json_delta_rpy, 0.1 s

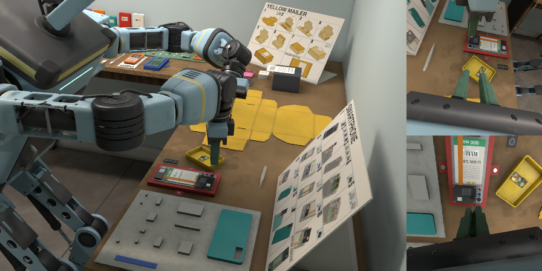R 547 16 80, 1 0 -100, -28 96 0, 8. L 529 181 126, -4 -72 -70, -100 6 -1, 20. Base. Camera 728 -940 676, -19 86 -48, 97 24 4

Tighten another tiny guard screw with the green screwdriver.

{"right": {"position": {"x": -0.7, "y": -0.1, "z": 0.4}, "rotation": {"roll": 0.0, "pitch": 0.1, "yaw": 12.3}, "grip": 0.00}}
